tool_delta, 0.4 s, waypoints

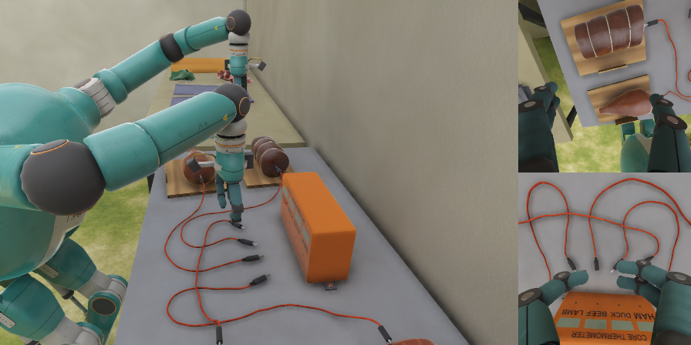R -50 399 609, -1 100 0, -28 0 96, 35, tips 0 -29 129, 12 23 130, -12 23 130. L -57 288 1070, 0 100 0, -6 0 -100, 126, tips 0 75 145, 12 -74 147, -12 -74 147. Base. Camera 517, 1 45 90, 100 -3 0

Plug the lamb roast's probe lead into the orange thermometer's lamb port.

R468477569500499495489t500510498i500495498m500495498 L500500500
